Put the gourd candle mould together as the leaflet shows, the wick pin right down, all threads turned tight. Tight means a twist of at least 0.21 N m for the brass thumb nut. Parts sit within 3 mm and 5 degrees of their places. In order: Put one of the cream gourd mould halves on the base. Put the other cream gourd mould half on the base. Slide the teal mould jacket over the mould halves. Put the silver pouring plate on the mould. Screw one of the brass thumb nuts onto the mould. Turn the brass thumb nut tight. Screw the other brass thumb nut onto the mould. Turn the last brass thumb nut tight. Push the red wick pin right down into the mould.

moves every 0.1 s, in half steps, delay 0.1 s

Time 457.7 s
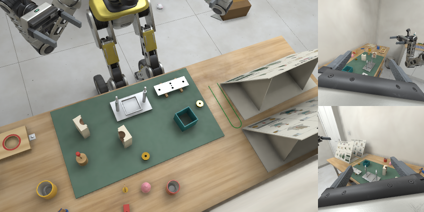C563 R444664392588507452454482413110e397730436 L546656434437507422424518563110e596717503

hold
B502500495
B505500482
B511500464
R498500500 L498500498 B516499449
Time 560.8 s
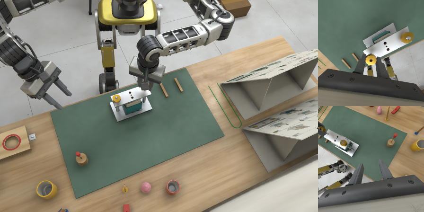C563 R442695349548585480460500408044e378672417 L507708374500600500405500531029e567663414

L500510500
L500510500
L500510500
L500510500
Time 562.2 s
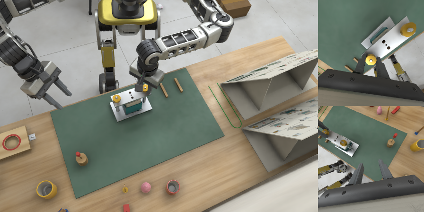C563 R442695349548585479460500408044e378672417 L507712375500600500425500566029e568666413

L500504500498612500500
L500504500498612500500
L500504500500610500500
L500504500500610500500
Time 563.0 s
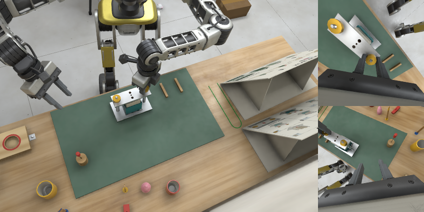C563 R442695349548585479460500408044e378672417 L507712375500600500569500573029e567668413

L500504500500612500500
L500504500500612500500
L500504500500612500500
L500504500500610500500
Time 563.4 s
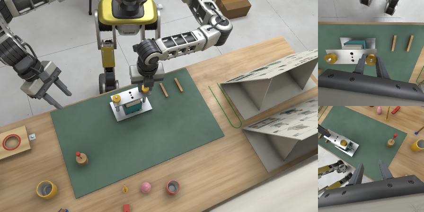C563 R442695349548585479460500408044e378672417 L507712375500600500600500501029e567669413

L500504500500610500500
L500504500500604500500
L500504500500566500500
L500504500500526500500
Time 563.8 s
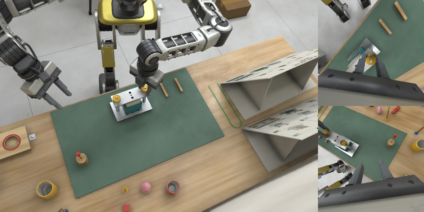C563 R442695349548585479460500408044e378672417 L507712375500600500574500433029e567670413

hold
hold
L500500500
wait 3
L500500500500500500510
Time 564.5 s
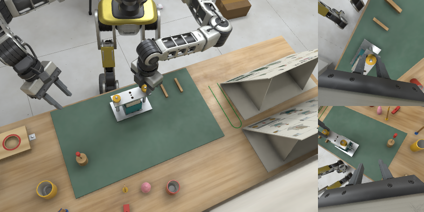C563 R442695349548585480460500408044e378672417 L507712375500600500570500429029e567670413

hold
hold
hold
L500500500500498500500
L500502500500464500500
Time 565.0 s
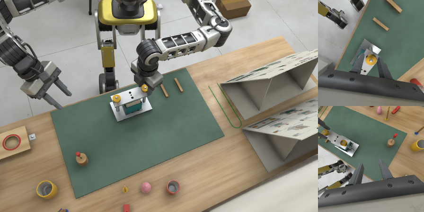C563 R442695349548585480460500408044e378672417 L507712375500600500571500429039e567670413

L500504500500420500500
L500504500500396500500
L500502500500390500500
L500500500500388500500
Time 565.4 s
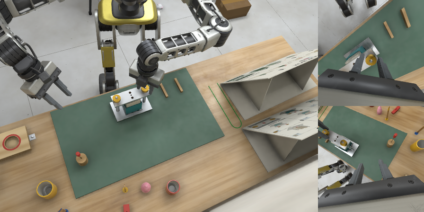C563 R442695349548585480460500408044e378672417 L507713375500600500598500479039e567670413

L500500500500388500500
L500500500500390500500
L500500500500390500500
L500500500500388500500
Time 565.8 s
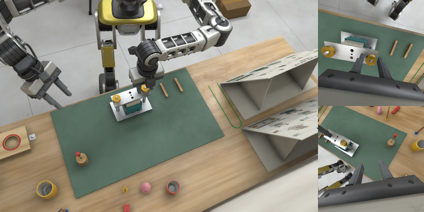C563 R442695349548585480460500408044e378672417 L507713375500600500582500557039e567669413

L500500500500388500500
L500500500500388502500
L500500500500390502500
L500500500500390500500
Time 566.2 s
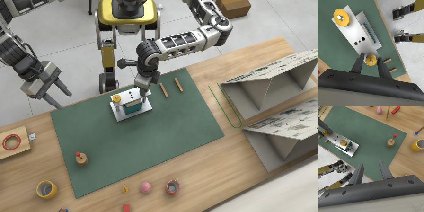C563 R442695349548585480460500408044e378672417 L507713375500600500514500599039e568669413

L500500500500388500500
L498500500500388500500
L500500500500390500500
L500500500500390500500
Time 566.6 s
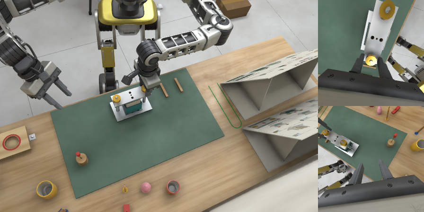C563 R442695349548585480460500408044e378672417 L507713375500600500437500578039e567668413

L500500500500388500500
L500500500500388500500e502488502
L500500500500388500500
L500500500500388500500
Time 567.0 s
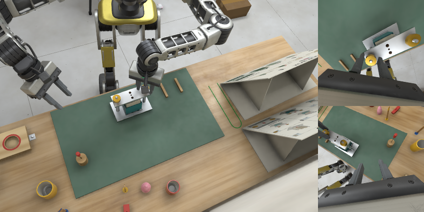C563 R442695349548585480460500408044e378672417 L507713375500600500400500508039e568666413

L500500500500390502500
L500500500500390502500
L500500500500388500500
L500500500502388500500
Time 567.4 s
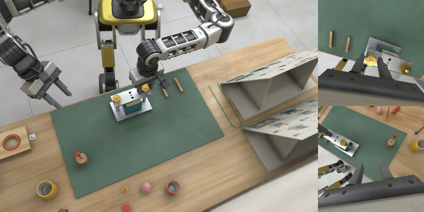C563 R442695349548585480460500408044e378672417 L507713375500600499426499432039e568665413

L500500500502390500500
L500500500500390500500
L500500500500392500500
L500500500500426500500
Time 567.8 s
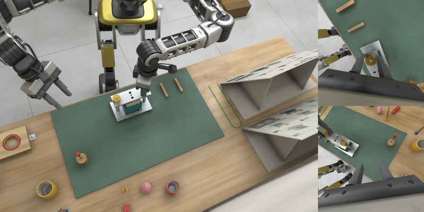C563 R442695349548585480460500408044e378672417 L507713375500600500498500400039e568664414

L500500500500468500500
hold
L500500500500500500462
hold
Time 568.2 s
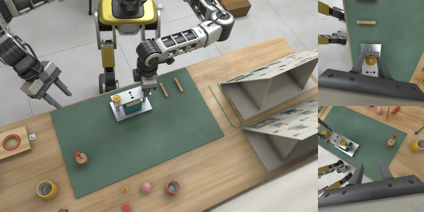C563 R442695349548585480460500408044e378672417 L507713375500600500522500403039e568664414

hold
hold
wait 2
L500500500500546500500
L500500500500592500500
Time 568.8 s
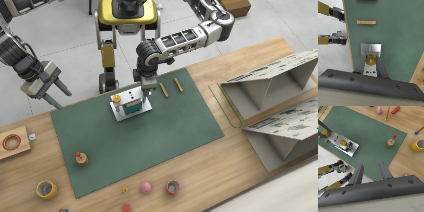C563 R442695349548585479460500408044e378672417 L507713375500600500519500402029e568664414

L500500500500610500500
L500500500500610500500
L500500500500610500500
L500500500500612500500
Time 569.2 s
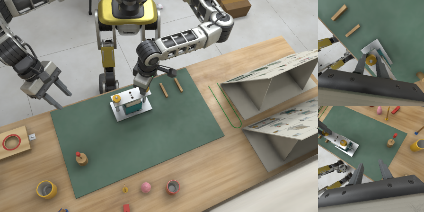C563 R442695349548585480460500408044e378672417 L507713375500600500443500418029e568666413

L500500500500612500500
L500500500500612500500
L500500500498612500500
L500500500498612500500
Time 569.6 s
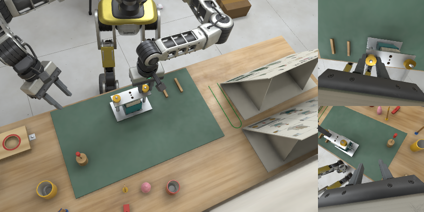C563 R442695349548585480460500408044e378672417 L507713375500600500401500486029e568667413

L500500500500610500500
L500500500500610500500
L500500500500612500500
L500500500500612500500
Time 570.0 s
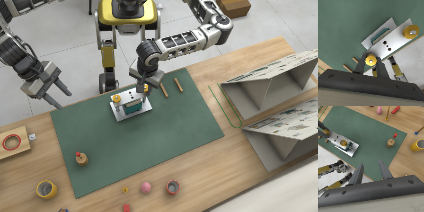C563 R442695349548585480460500408044e378672417 L507713375500600500422500562029e568668413

L500500500500612500500
L500500500500612500500
L500500500498612500500
L500500500498612500500
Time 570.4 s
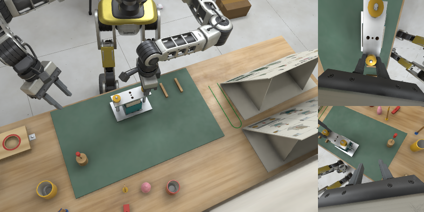C563 R442695349548585480460500408044e378672417 L507713375500600500492500600029e568669413

L500500500500612500500
L500500500500610500500
L500500500500610500500
L500500500500612500500
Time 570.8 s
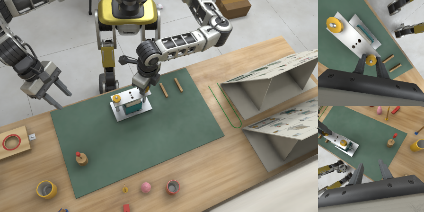C563 R442695349548585480460500408044e378672417 L507713375500600500567500574029e567670413

L500500500498612500500
L500500500498612500500
L500500500500612500500
L500500500500612500500
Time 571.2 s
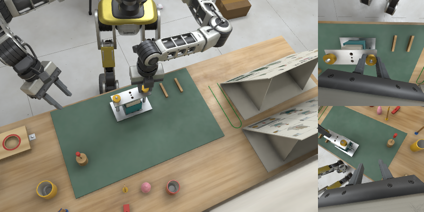C563 R442695349548585480460500408044e378672417 L507713375500600500600500501029e567670413

L500500500500612500500
L500500500500604500500
L500500500500566500500
hold
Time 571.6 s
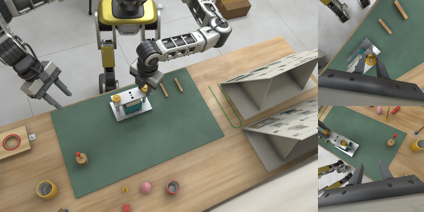C563 R442695349548585480460500408044e378672417 L507713375500600500573500432029e567671413

hold
hold
L500500500500500500510
hold
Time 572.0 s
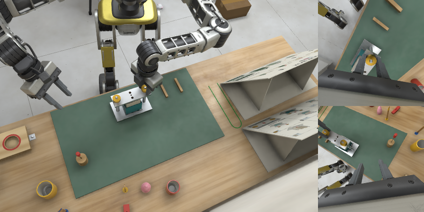C563 R442695349548585480460500408044e378672417 L507713375500600500570500428031e567671413

hold
hold
L500500500500476500500
L500500500500432500500
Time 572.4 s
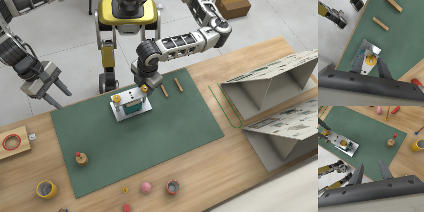C563 R442695349548585480460500408044e378672417 L507713375500600500574500433039e567671413

L500500500500400500500
L500498500500390500500
L500500500500390500500
L500500500500388500500
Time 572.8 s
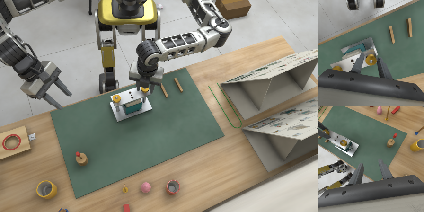C563 R442695349548585480460500408044e378672417 L507713375500600500600500503039e567670413

L500500500500388500500
L500500500500388502500e504488502
L500500500500390502500
L500500500500390500500
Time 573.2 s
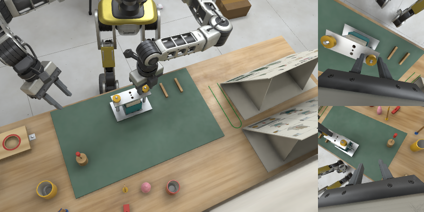C563 R442695349548585480460500408044e378672417 L507713375500600500566500575039e568669413

L500500500502388500500
L500500500500388500500
L500500500500388500500
L500500500500390500500
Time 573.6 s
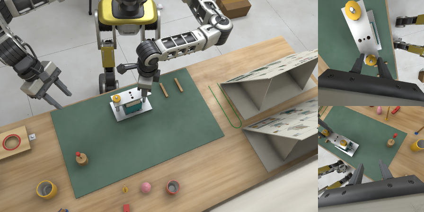C563 R442695349548585479460500408044e378672417 L507713375500600500490500599039e567668413

L500500500500390500500
L500500500500388500500
L500500500500388500500
L500500500500388500500
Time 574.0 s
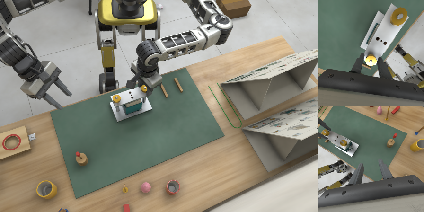C563 R442695349548585480460500408044e378672417 L507713375500600500420500561039e567667413

L500500500500388500500
L500500500500390500500
L500500500500390500500
L500500500500388500500
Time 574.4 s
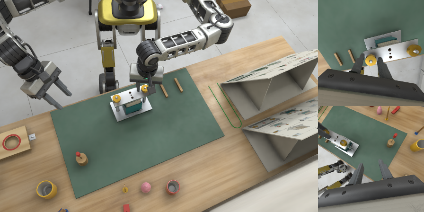C563 R442695349548585480460500408044e378672417 L507713375500600500401500484039e568666413

L500500500500388500500
L500500500500388500500
L500500500500388500500
L500500500500390500500
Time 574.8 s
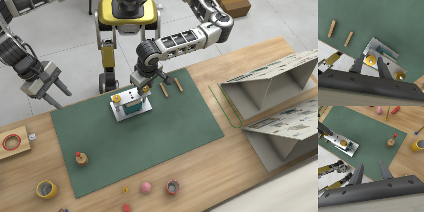C563 R442695349548585480460500408044e378672417 L507713375500600500445500416039e568665413

L500500500500390500500
L500500500500388500500
L500500500500412500500
L500500500500456500500
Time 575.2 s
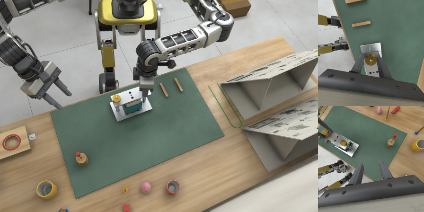C563 R442695349548585480460500408044e378672417 L507713375500600500517500401039e568664414

hold
hold
L500500500500502502462
hold
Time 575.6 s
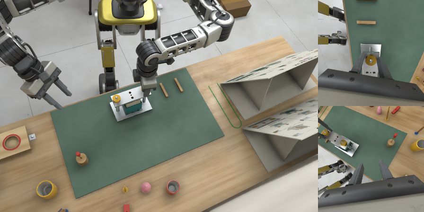C563 R442695349548585480460500408044e378672417 L507713375500600500522500402039e568664414

L500500500500500500500
hold
hold
hold
L500500500500546500500
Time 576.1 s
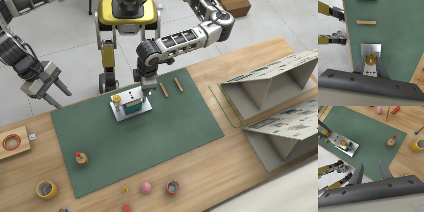C563 R442695349548585480460500408044e378672417 L507713375500600500522500403029e568664414

L500500500500592500500
L500500500500610500500
L500500500500610500500
L500500500500612500500
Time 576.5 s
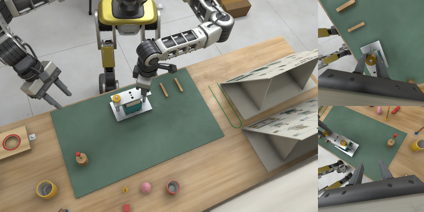C563 R442695349548585479460500408044e378672417 L507713375500600500461500408029e568666413

L500500500500612500500
L500500500498612500500
L500500500498610500500
L500500500500610500500
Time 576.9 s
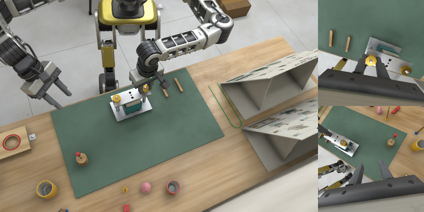C563 R442695349548585480460500408044e378672417 L507713375500600500406500466029e568667413

L500500500500612500500
L500500500500612500500
L500500500500612500500
L500500500500612500500
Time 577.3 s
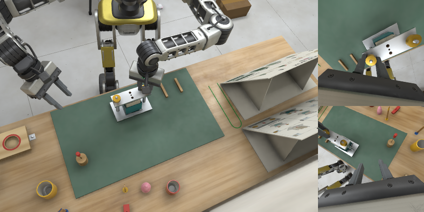C563 R442695349548585480460500408044e378672417 L507713375500600500411500545029e568668413

L500500500500612500500
L500500500498612500500
L500500500498612500500
L500500500500610500500
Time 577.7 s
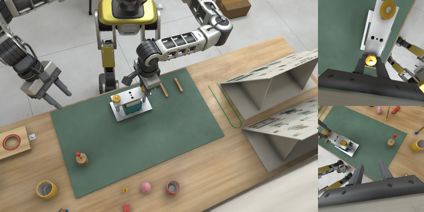C563 R442695349548585480460500408044e378672417 L507713375500600500473500596029e568669413

L500500500500610500500
L500500500498612500500
L500500500498612500500
L500500500500612500500
